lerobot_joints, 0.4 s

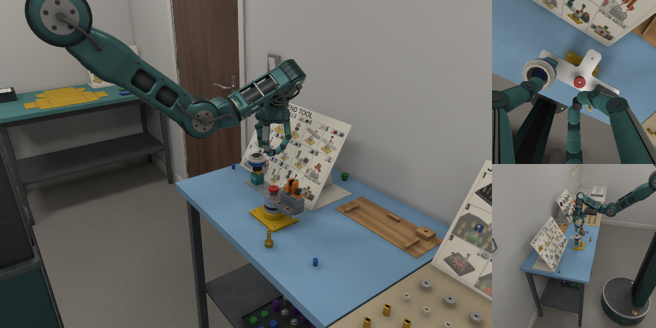R joints 7 41 71 43 -111 100, 581 9 1076, 0 0 -100, -1 -100 0, 41, tips 0 -56 152, 12 7 152, -13 8 153. Torso joints 844. Base. Camera -40 -812 1529, 49 76 -44, 84 -55 -2
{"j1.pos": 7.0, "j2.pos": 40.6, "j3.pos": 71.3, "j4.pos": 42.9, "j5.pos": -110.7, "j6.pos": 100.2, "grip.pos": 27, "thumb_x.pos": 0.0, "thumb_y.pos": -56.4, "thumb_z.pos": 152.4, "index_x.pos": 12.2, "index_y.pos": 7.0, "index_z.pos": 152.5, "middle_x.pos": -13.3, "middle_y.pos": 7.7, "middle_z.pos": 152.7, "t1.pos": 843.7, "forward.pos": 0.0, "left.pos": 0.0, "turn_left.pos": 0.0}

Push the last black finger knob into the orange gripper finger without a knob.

{"j1.pos": 14.5, "j2.pos": 40.2, "j3.pos": 64.4, "j4.pos": 40.6, "j5.pos": -108.8, "j6.pos": 91.0, "grip.pos": 17, "thumb_x.pos": 0.0, "thumb_y.pos": -56.5, "thumb_z.pos": 151.8, "index_x.pos": 4.9, "index_y.pos": 2.7, "index_z.pos": 148.8, "middle_x.pos": -5.7, "middle_y.pos": 3.6, "middle_z.pos": 149.1, "t1.pos": 843.7, "forward.pos": 0.0, "left.pos": 0.0, "turn_left.pos": 0.0}
